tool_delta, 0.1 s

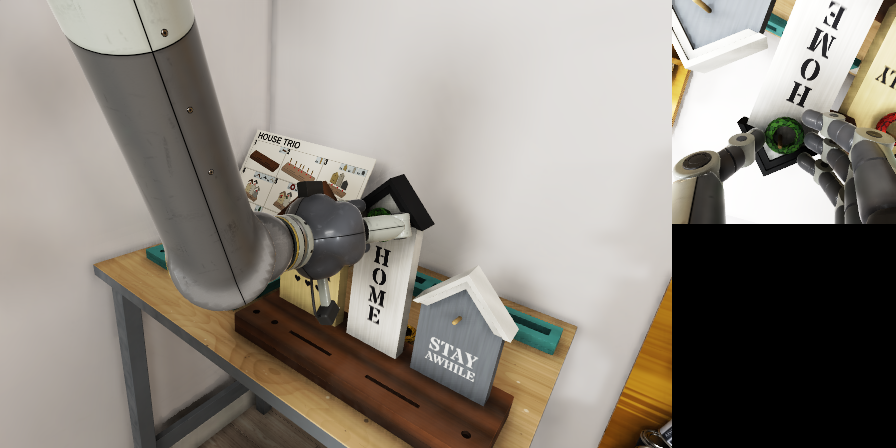R 73 224 555, 59 17 79, -78 35 51, 47, tips 0 -35 176, 30 29 177, 0 35 179, -30 29 178. Base. Camera 492, 3 38 93, 100 -8 0

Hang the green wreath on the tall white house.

R501500500500500500491t500504500i500501500m500494499r500500500 B500500500
